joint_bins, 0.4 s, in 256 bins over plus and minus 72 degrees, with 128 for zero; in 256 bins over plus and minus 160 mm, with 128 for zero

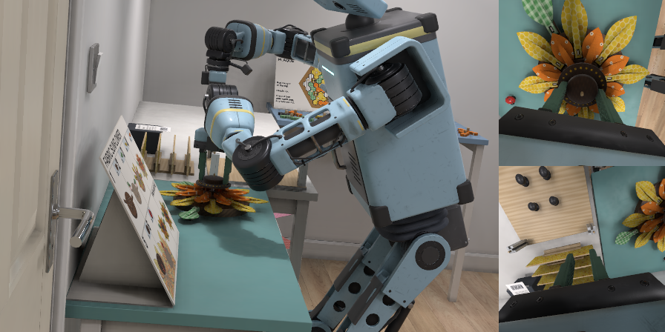R joints 122 73 -98 121 -86 91 -132, 404 -355 202, 0 0 -100, 1 100 0, 28. L joints 73 0 -66 95 51 -112 149, 400 -59 80, 0 0 -100, -94 33 0, 55. Torso joints 450. Base. Camera 513 1969 587, -10 -97 -22, -99 7 11

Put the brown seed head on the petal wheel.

128 128 128 128 128 128 128 66 131 130 123 127 132 133 130 104 128 128 128 128
